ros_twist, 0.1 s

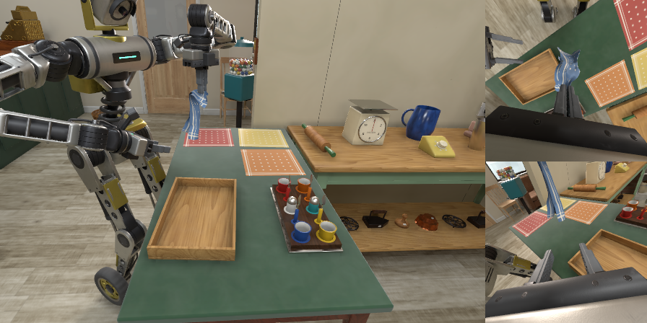R 351 -135 189, 17 89 -42, 98 -18 0, 50. L 407 21 348, 0 -1 -100, 22 98 -1, 2. Base. Camera 909 -700 543, -38 80 -46, 89 45 4

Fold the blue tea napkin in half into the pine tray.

right_twist: {linear: {x: -0.009, y: 0.063, z: 0.029}, angular: {x: 0.18, y: -0.03, z: -0.05}}
right_gripper: {position: 0.055}
left_twist: {linear: {x: 0.000, y: 0.000, z: 0.000}, angular: {x: 0.00, y: 0.00, z: 0.00}}
left_gripper: {position: 0.000}
cmd_vel: {linear: {x: 0.000, y: 0.000}, angular: {z: 0.00}}
